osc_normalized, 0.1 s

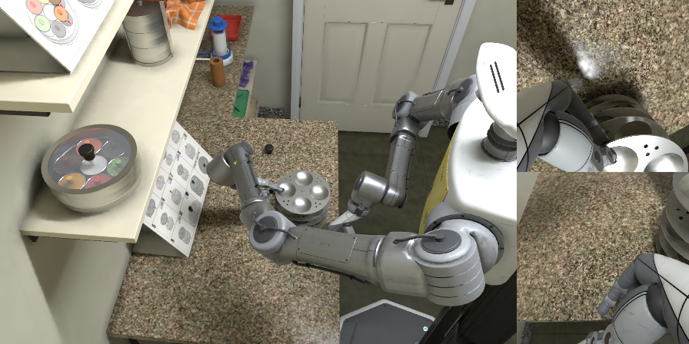R 291 -1 942, -42 55 -72, 88 6 -47, 13, tips 15 30 134, 16 72 136, 7 47 80, -11 44 71. L 549 -114 1002, -85 -45 -27, -26 -8 96, 0, tips 17 -42 134, 18 -55 135, 7 -49 68, -11 -47 60. Base. Camera 221 687 2141, 28 -57 -77, -92 -40 -4

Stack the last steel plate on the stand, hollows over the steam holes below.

[0.000, 0.000, 0.000, 0.000, 0.000, 0.000, 0.75, 0.000, 0.000, 0.000, 0.000, 0.000, 0.000, 0.000, 0.000, 0.000, 0.000, 0.000, 0.000, -0.001, -0.003, -0.004, 0.000, 0.000, 0.000, 0.99, 0.000, 0.000, 0.000, 0.000, 0.000, 0.000, 0.000, 0.000, 0.000, 0.000, 0.000, 0.000, 0.000, 0.000, 0.000]
